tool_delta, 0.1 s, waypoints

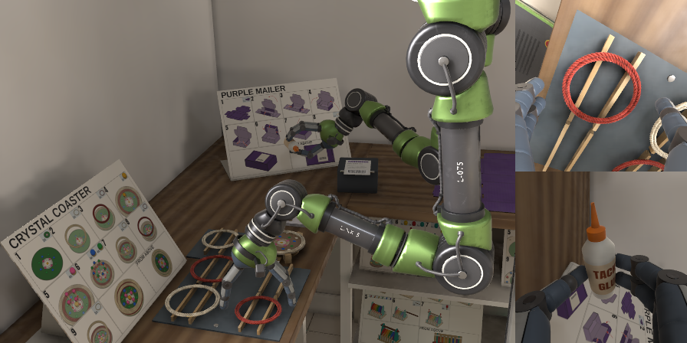R 74 613 1726, -98 21 1, -21 -98 -5, 26, tips 0 -22 145, 12 21 146, -12 22 146. L -38 723 1072, 1 100 0, -100 1 -7, 126, tips 0 72 145, 12 -71 147, -12 -71 147. Base. Camera 1546, -2 38 93, 100 5 0

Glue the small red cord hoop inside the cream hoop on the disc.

R500500500500500500485t500508498i500493498m500493498 L501500507500500500493t500494500i500505500m500505500 B499500500
